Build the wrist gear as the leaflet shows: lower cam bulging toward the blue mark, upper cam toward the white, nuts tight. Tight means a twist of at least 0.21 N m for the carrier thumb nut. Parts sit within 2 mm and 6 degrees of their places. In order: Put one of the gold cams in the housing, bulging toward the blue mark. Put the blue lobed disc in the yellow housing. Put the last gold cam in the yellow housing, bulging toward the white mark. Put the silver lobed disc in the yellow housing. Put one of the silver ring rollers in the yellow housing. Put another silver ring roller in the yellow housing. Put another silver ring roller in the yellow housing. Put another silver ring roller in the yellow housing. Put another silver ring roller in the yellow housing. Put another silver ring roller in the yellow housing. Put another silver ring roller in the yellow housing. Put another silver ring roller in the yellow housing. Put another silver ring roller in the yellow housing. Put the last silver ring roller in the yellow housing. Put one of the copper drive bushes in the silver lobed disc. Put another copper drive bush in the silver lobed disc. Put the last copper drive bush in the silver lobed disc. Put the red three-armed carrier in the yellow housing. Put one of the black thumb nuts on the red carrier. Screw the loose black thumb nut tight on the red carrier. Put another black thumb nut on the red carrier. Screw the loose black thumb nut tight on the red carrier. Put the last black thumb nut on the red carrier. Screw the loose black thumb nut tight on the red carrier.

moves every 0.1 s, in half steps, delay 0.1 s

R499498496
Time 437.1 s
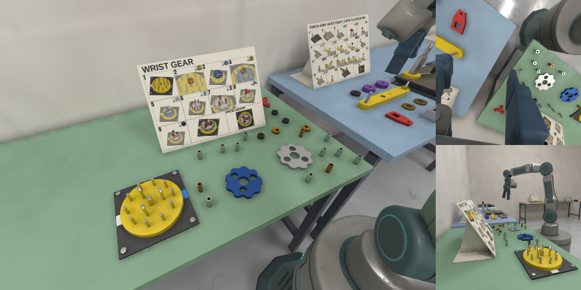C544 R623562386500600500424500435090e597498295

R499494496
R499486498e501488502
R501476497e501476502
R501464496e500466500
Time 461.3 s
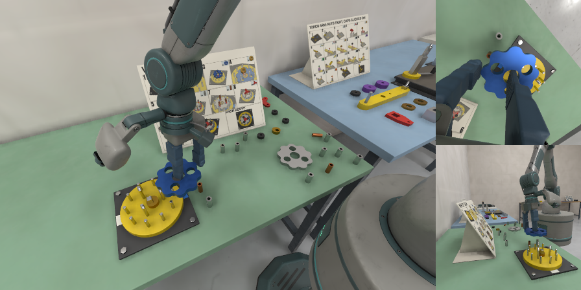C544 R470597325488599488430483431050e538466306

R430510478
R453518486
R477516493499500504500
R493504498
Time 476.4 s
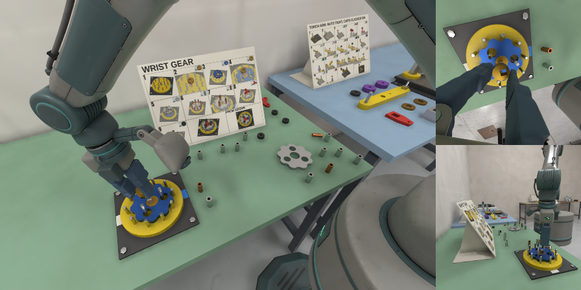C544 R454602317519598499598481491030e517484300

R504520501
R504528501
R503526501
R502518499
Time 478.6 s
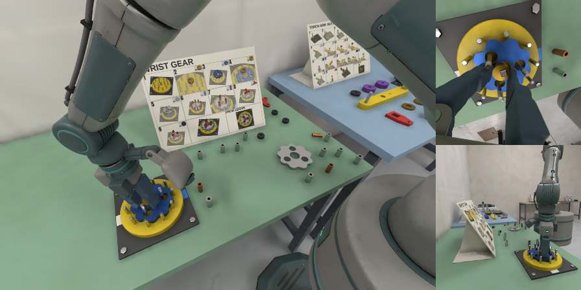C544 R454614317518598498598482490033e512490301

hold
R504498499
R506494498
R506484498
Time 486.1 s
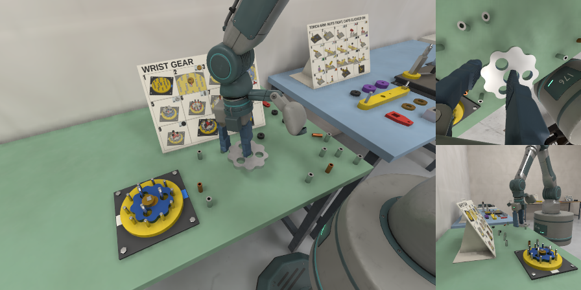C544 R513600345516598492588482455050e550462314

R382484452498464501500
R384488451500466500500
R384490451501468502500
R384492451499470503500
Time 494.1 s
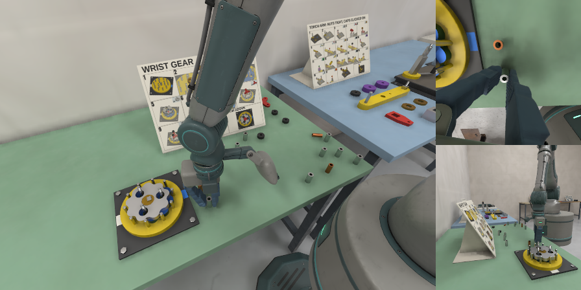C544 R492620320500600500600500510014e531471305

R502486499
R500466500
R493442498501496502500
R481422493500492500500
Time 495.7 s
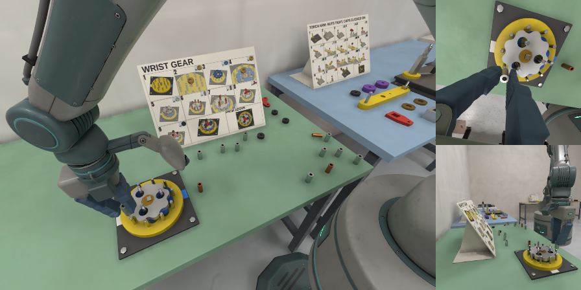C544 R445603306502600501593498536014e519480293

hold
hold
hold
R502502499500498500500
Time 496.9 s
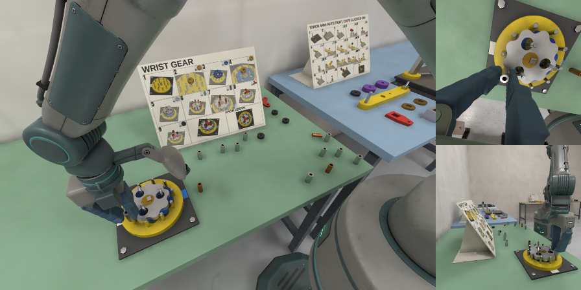C544 R445609306501600501593499537014e516483294

R502512499
R502512499
R502510499
R503506501
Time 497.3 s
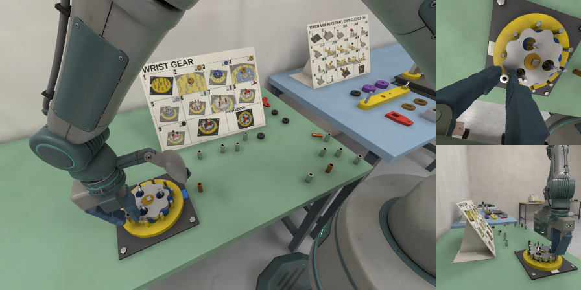C544 R445612306501600501593499537014e515485294

R504500501
hold
hold
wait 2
R505498503
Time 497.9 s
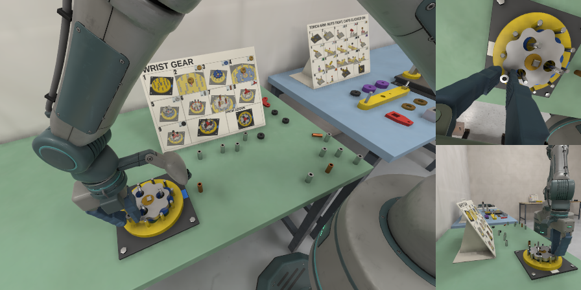C544 R445613306501600501593499537014e515485294

hold
R505498503500500500500
hold
hold
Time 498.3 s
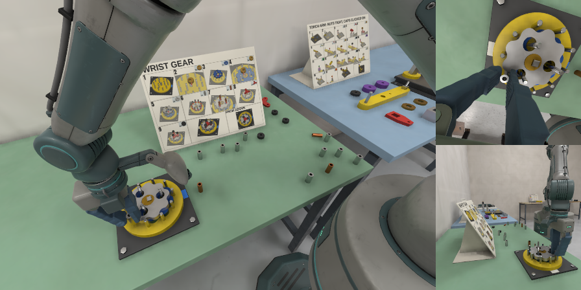C544 R445613306500600501593500537014e515485294

R504498501500500500516
hold
hold
hold
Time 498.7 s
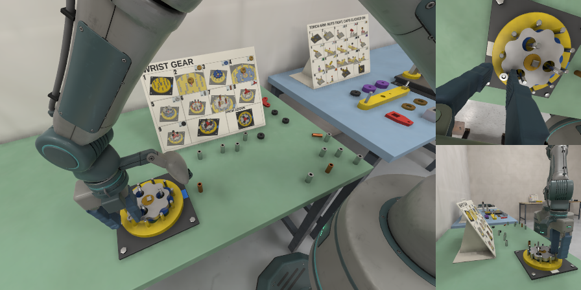C544 R445613307500600500593500537030e515485294

hold
R504496501
R504484501
R504462501
R510446512500502500500
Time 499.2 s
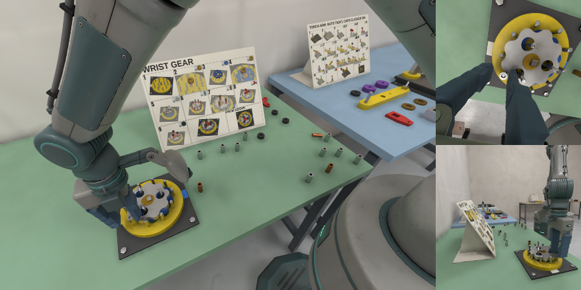C544 R445611307500600501593499537030e515484294

R526438534500508500500
R543446562500514500500
R556462583500518500500
R562478596500522500500
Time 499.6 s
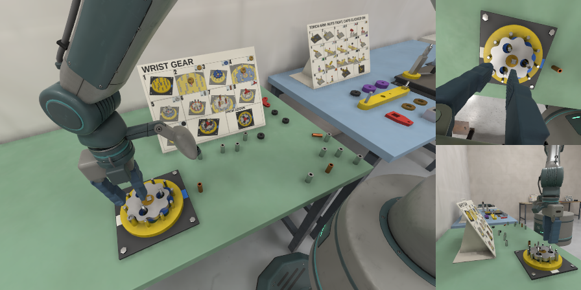C544 R452599316500600501595500530030e523477297

R565490599500524500500
R567500598500526500500
R567506598500526500500
R565512599502526499500
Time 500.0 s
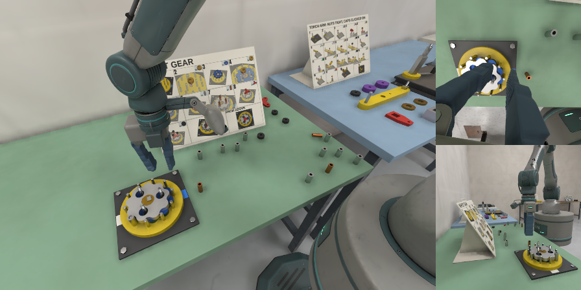C544 R466598338499600500599501512030e531472307

R567520598502526499500
R560530590502522499500
R554538577502518499500
R539542557502512499500
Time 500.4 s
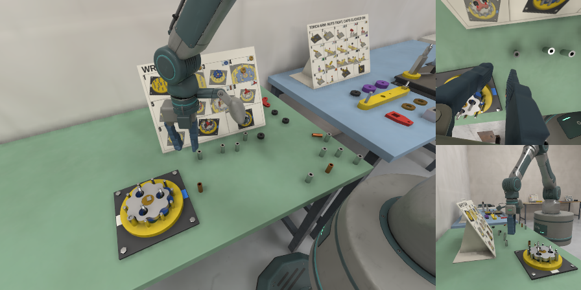C544 R479604358499600500600501494030e536473319

R526540534502508499500
R511530515
hold
R502500499
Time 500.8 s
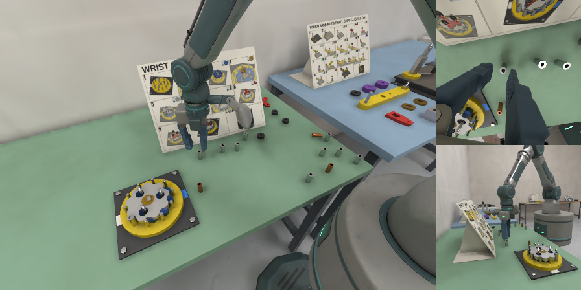C544 R483612365500600500599500489030e535478325

R504496499500500500500
R502498499
hold
R502512499
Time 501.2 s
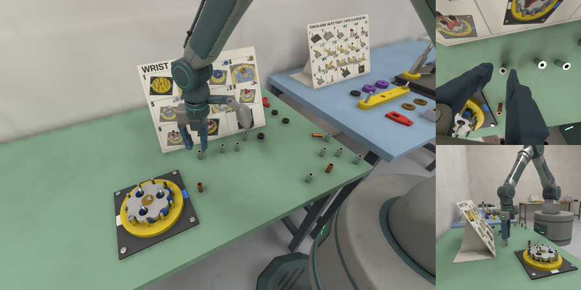C544 R483612365500600500599500489030e535478326

R503534501
R501542502
R496530501
R497514499
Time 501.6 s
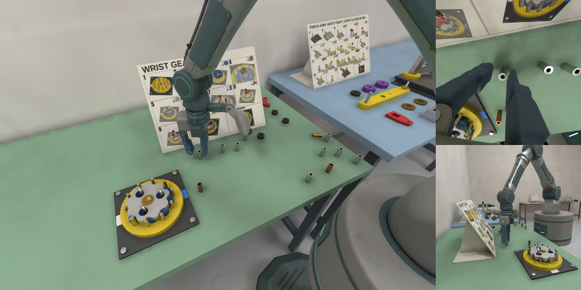C544 R483619366500600500599500489030e532481328

R499502498
hold
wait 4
R499498498
hold
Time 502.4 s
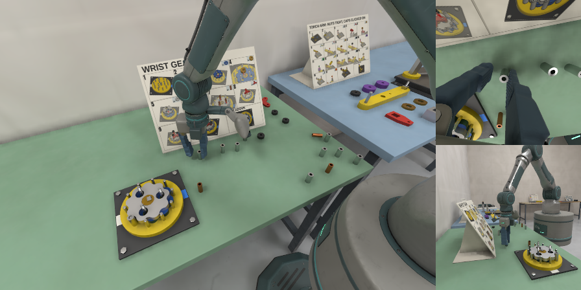C544 R482620365500600500599500489030e531483328

hold
hold
R502496499500502500479
hold
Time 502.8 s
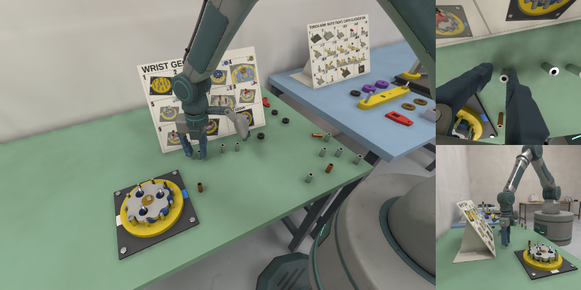C544 R482620365500600500599500488030e531483328

hold
hold
hold
R504498499501500502494
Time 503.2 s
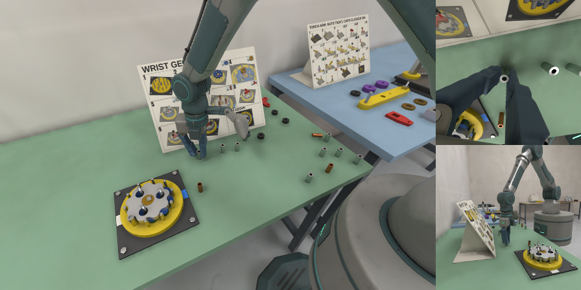C544 R482620365500600500599500488015e531483328

R502488499501498502500
R501468497500496500500
R492448488499494498500
R478434471500490500500
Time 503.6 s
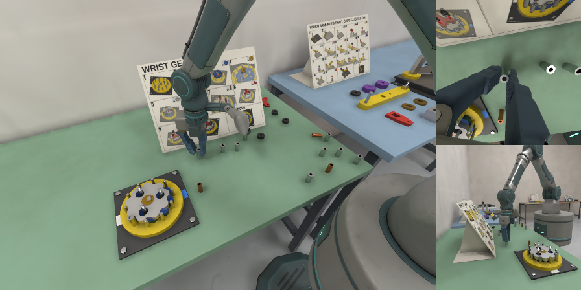C544 R482616365499600500599501490015e532481327

R461432451500484500500
R447436433500480500500
R435448420499476498500
R431460415499472498500
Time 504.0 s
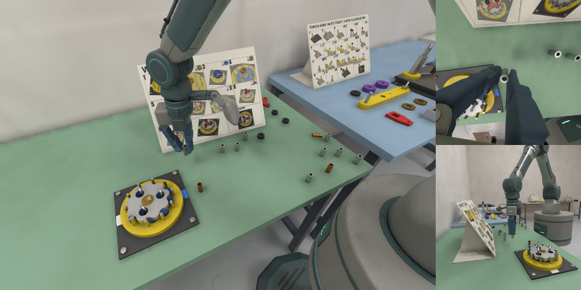C544 R472602353500600501600500502015e533475318

R428470414498470501500
R428478412498472501500
R427488410498472501500
R429498409498474501500
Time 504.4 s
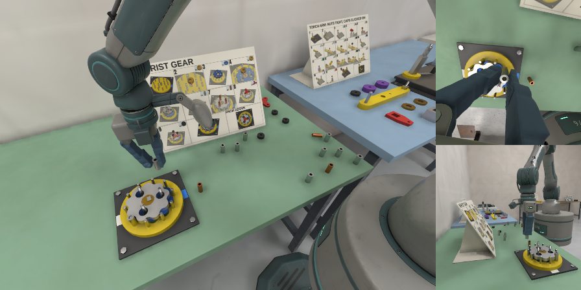C544 R455597334501600501597498524015e527476308

R433510416499476503500
R441520427501480502500
R457528444501486502500
R474534466499492503500
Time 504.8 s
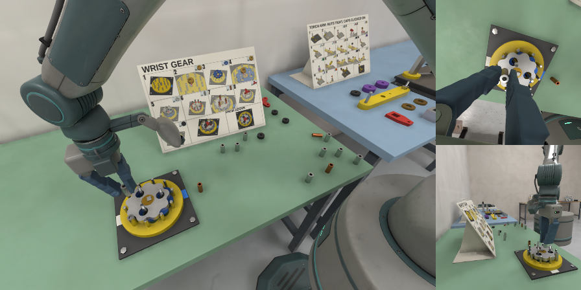C544 R441600317502600502592498540015e518482299

R489528485
R499512496498498501500
R502498499
hold
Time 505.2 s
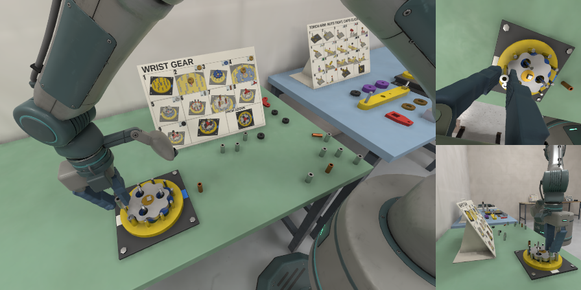C544 R438605314501600501590499543015e514487297

hold
R502500499
R502504499
R504506499
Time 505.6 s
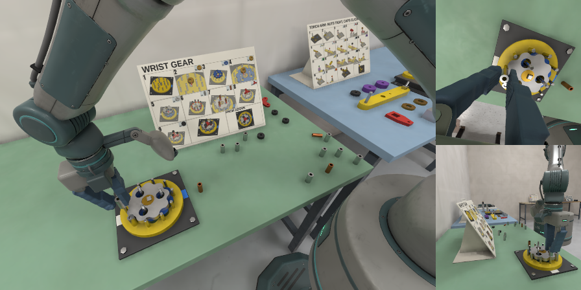C544 R438606314501600500590499543015e514487297

R504506499
R502504499
R500504500
R500508500
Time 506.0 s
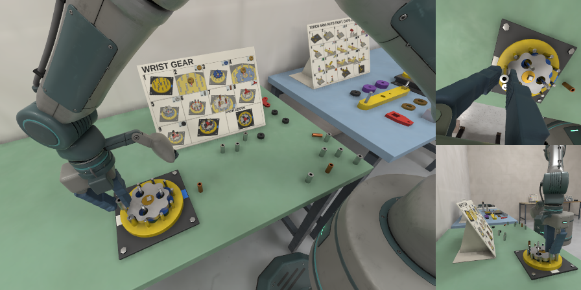C544 R438607314501600501590499543015e513488297

R502510499
R502510499
R502510499
R502510499
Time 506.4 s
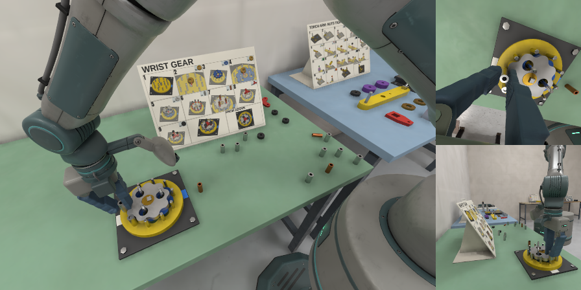C544 R438610314501600501590499543015e512489298

R502510499
R502506499
R504500501
hold
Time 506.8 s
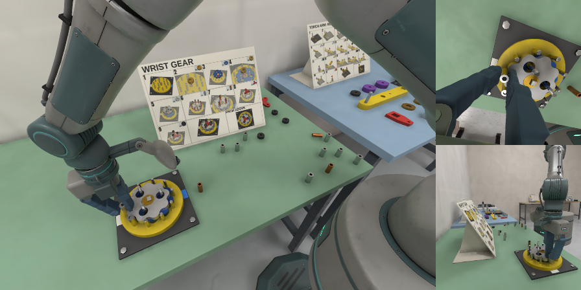C544 R438612314501600501590499543015e511490298

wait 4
R504496501
hold
hold
R504498501500500500515
hold
hold
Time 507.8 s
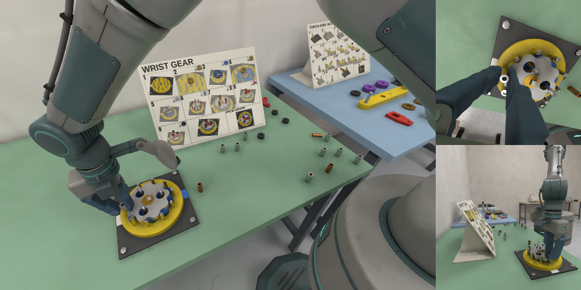C544 R438612314501600500590499543015e512490298

hold
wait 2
R504496499
R504494501
R504482501
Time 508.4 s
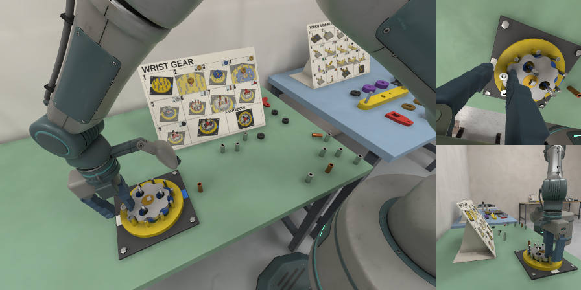C544 R438612314501600500590499543030e512490298

R504462501
R516452512501506502500
R540452533500516500500
R564462555500526500500
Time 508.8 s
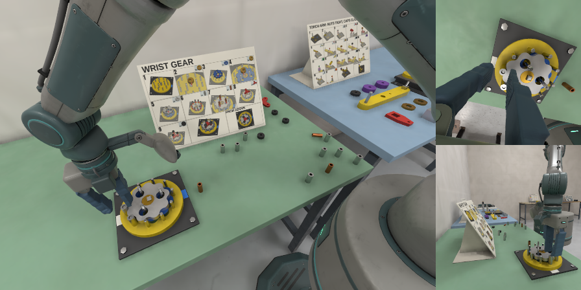C544 R440606315500600501591499541030e515486298

R579476569500536500500
R587488575500542500500
R590494578500548500500
R590498578500552500500
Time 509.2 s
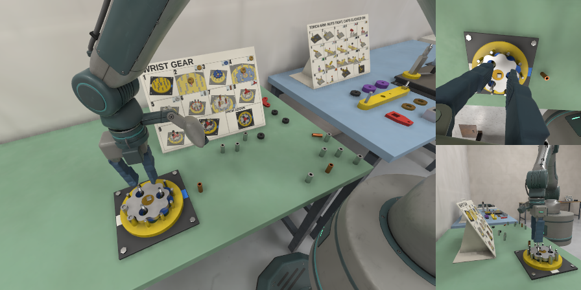C544 R456601329500600500599500517030e525477305

R590502578500554500500
R588506577502554499500
R590508576501554497500
R590510576499552498500
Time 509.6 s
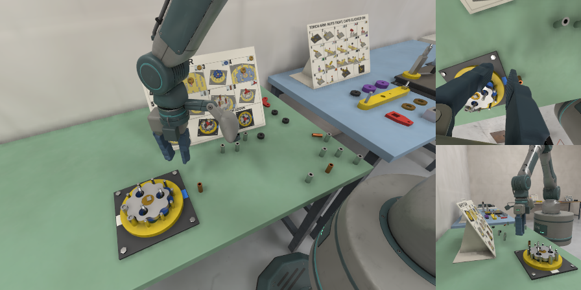C544 R475602346499600500597501477030e535471313

R588514577500548500500
R584518572502542499500
R573522565502534499500
R558526551502524499500
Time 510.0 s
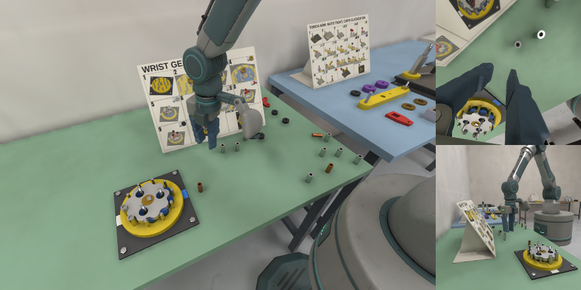C544 R494606362499600500582501443030e543470322

R540528533502516499500
R522522516501508497500
R510510505
R502500499
